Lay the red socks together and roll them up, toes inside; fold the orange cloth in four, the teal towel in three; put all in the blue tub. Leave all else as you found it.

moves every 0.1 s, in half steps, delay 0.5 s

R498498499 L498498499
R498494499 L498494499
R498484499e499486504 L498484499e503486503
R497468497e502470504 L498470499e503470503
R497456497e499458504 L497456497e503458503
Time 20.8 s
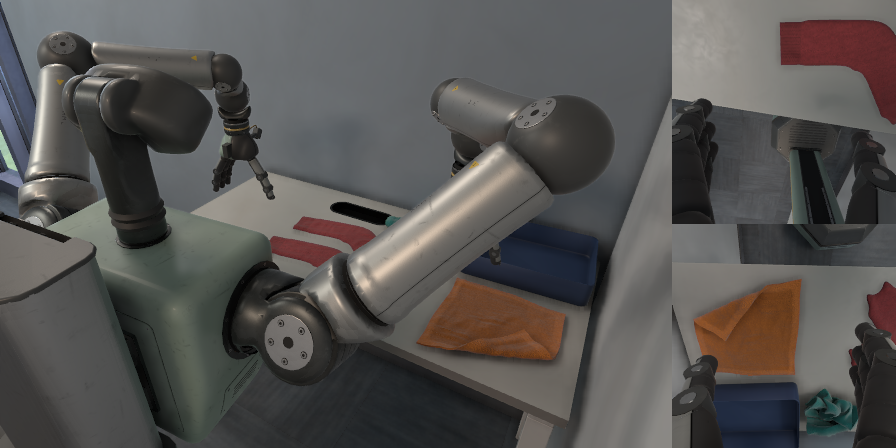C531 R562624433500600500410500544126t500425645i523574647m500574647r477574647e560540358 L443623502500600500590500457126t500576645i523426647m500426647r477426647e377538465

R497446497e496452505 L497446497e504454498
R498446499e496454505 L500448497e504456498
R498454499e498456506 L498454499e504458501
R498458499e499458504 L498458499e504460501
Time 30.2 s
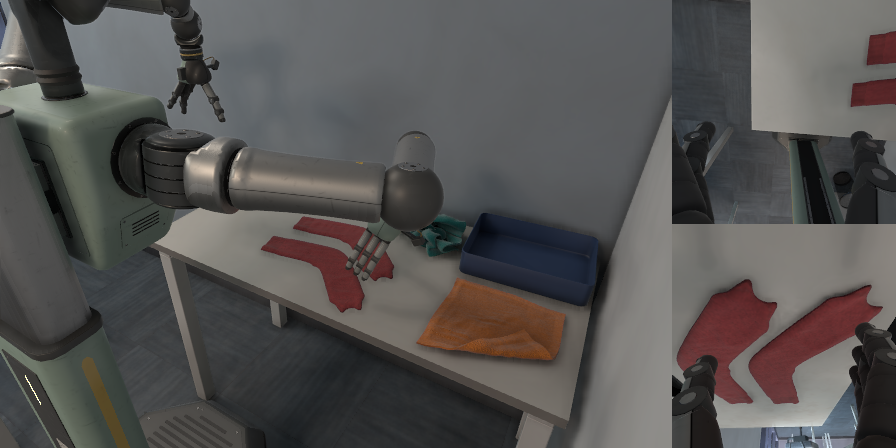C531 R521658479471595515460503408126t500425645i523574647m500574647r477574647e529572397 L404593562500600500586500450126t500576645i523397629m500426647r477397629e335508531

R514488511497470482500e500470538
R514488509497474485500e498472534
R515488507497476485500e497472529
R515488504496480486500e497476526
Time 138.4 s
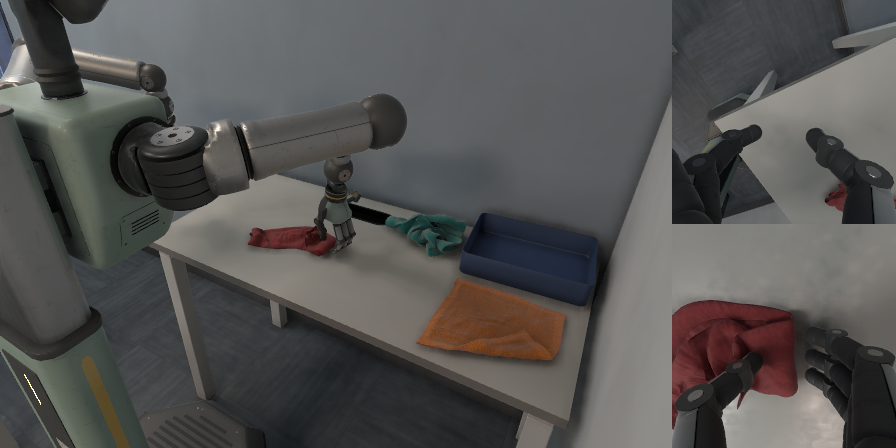C531 R496675514490599509574513434040t500471645i523528647m500528646r477528647e521564446 L375646561500600500587500549042t500531645i523397629m500471647r477397629e308550547

Rt500504500i500496500m500497500r500496500
R497500500t500505500i500495500m500495500r500495500
R494500501498500499500i500495500r500495500
R493500502t500505500i500495500m500495500r500495500
R495502503t500505500i500495500m500496500r500495500
R495502503498500499500i500495500m500496500r500495500
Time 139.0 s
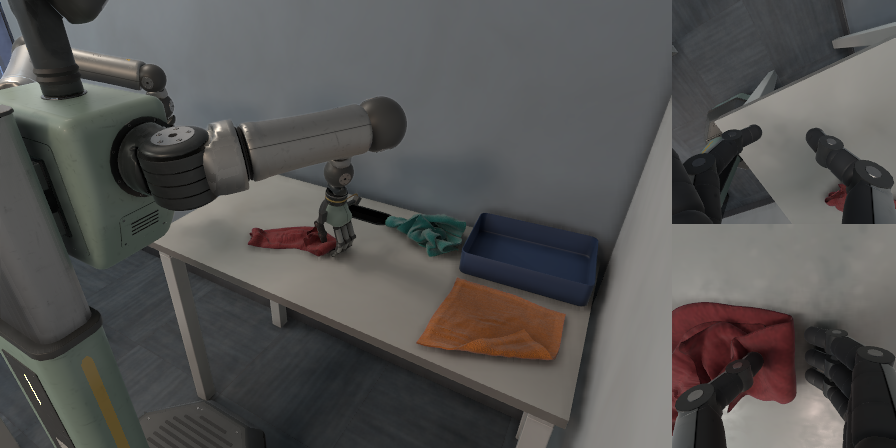C531 R496675514490599509574513434040t500471645i523528647m500528646r477527647e521564446 L375646561500600500587500549042t500531645i523397629m500471647r477397629e308550547

R492502504t500504500i500495500m500496500r500495500
R492502504500500497500t500504500i500495500m500496500r500495500
R495502503t500504501i500495500m500495500r500495500
R496502502t500503501i500495500r500495500
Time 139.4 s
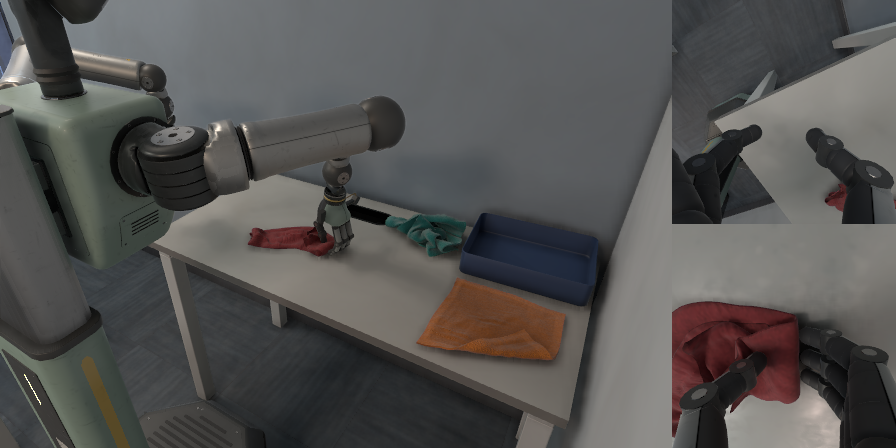C531 R495675515491599508574512434029t500476645i523522647m500522646r477522647e520564448 L375646561500600500587500549042t500531645i523397629m500471647r477397629e308550547

R496504502t500503501i500495500m500495500r500495500
R496504502498500499500t500504500i500495500m500495500r500494500
Rt500504501i500495500m500495500r500494500
R498502499498500499500t500504501i500495500m500494500r500494500
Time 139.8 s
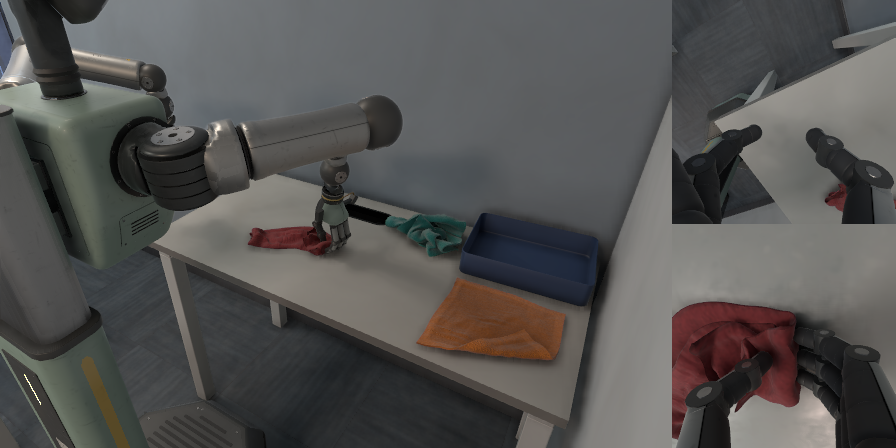C531 R494675516492599508574511434019t500481644i523516647m500518646r477516647e519564449 L375646561500600500587500549042t500531645i523397629m500471647r477397629e308550547

R493486502494500492500t500504500i500494499m500494499r500493499
R487470510486500486500t500499500i500494500m500493499r500493499
R480458518482500480500i500494500m500493499r500493499
R478452518481500479500i500495500m500493499r500494499
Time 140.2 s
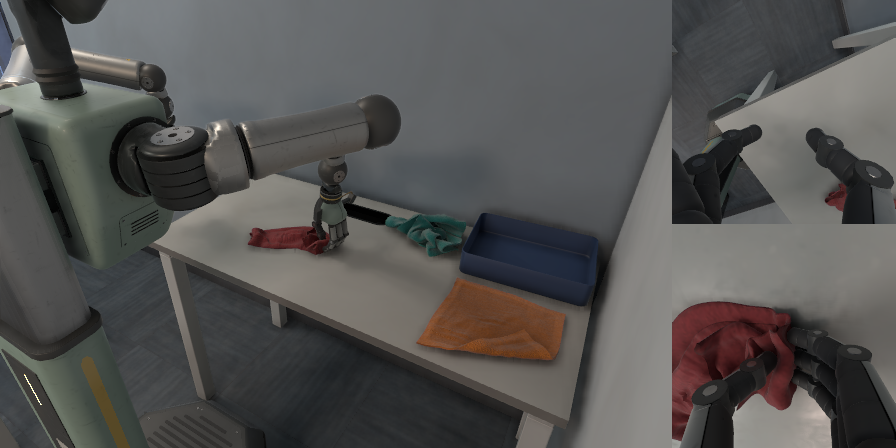C531 R493675517492599508575511434011t500486645i523510647m500514647r477510647e519564451 L375646561500600500587500549042t500531645i523397629m500471647r477397629e308550547

R480450515481500479500i500495499m500493499
R482460509484502482500m500493499
R491476505490500490500m500493499
R497492500497500497500t500506498m500496498
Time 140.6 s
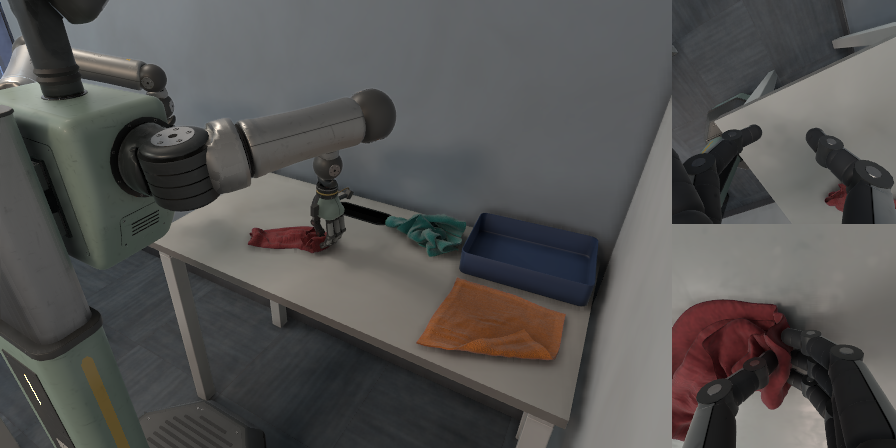C531 R491670519501600499575499434008t500484646i523505647m500510647r477504647e513560459 L375646561500600500587500549042t500531645i523397629m500471647r477397629e308550547

R503498497t500513495i500496498m500493496r500495498
Rt500519492i500493496m500490495r500492496
Rt500519491i500492496m500488494r500491495
Rr500492496
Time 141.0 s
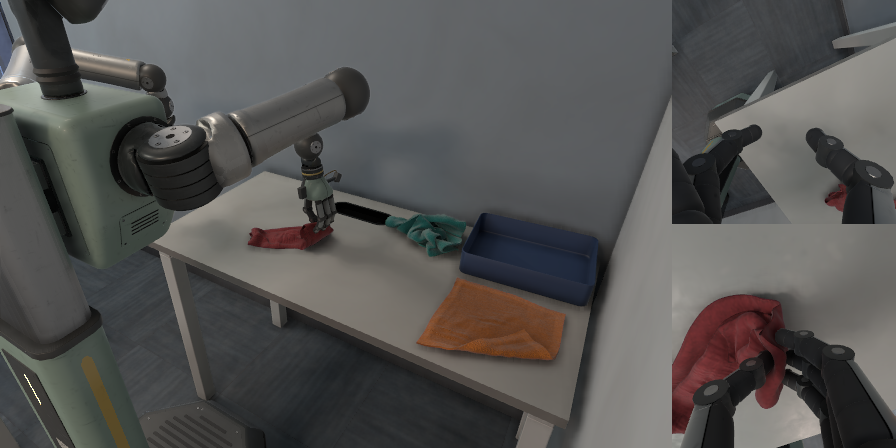C531 R487662522514598488574482435007t500482646i523500646m500507648r477501647e503555470 L375646561500600500587500549042t500531645i523397629m500471647r477397629e308550547

hold
Rr500494497
hold
hold
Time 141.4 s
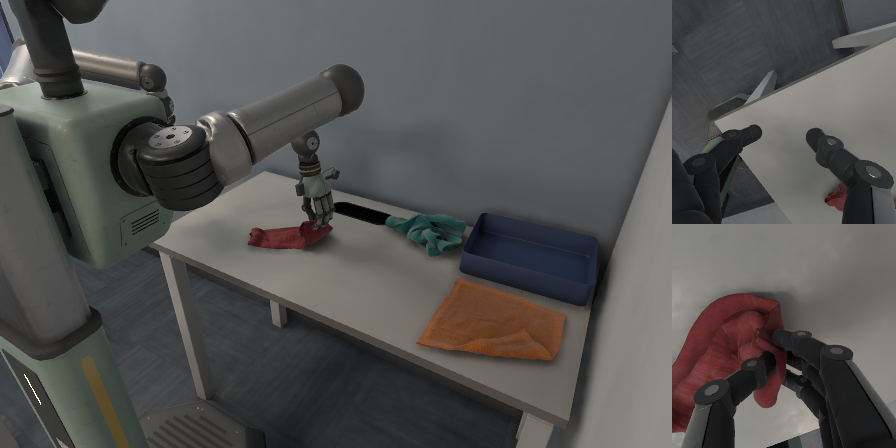C531 R488661521514598488573482435005t500486645i523497645m500508648r477499646e503555470 L375646561500600500587500549042t500531645i523397629m500471647r477397629e308550547

hold
R486496504495488491500e463488532
R471492510488476480500e421468562
R453486516481468469500t500516493e384472581
R446486518476462463500e355484585
R442498514479460465500e358500572
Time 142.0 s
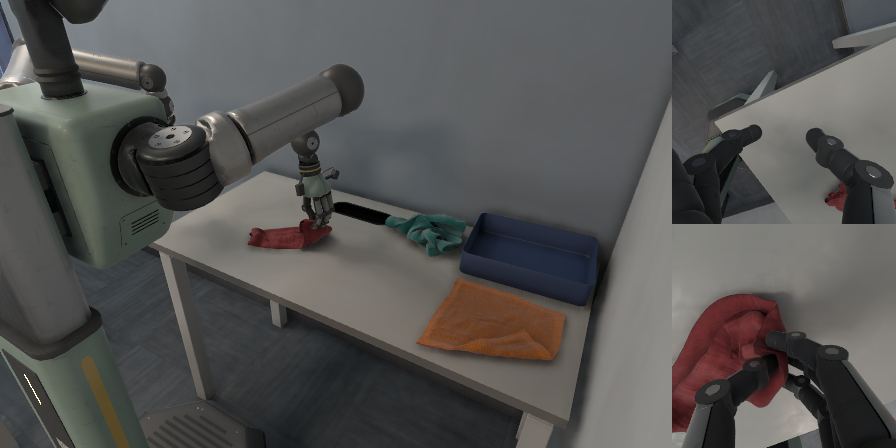C531 R488661522514598488574482435004t500487644i523493643m500509648r477498645e503555470 L375646561500600500587500549042t500531645i523397629m500471647r477397629e308550547

R444508511486462470500m500486494e380518552
R447518505490464474500e393528539
R448524504493466476500e403534529
R453530503494474482500
